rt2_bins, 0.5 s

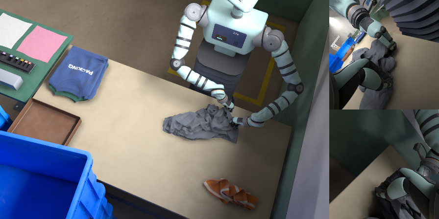R 312 153 825, 0 0 -100, 7 100 0, 0, tips 13 30 106, 18 41 105, 5 43 106. L 391 231 817, 0 0 -100, -3 100 0, 1, tips 13 -31 105, 19 -43 106, 5 -45 105. Base. Camera 1418 100 2671, -45 -15 -88, -39 92 5

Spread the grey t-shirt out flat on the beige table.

0 132 122 157 129 129 128 255 128 128 128 128 128 128 128 128 128 138 123 155 128 128 126 255 128 128 128 128 128 128 128 128 128 128 128 128
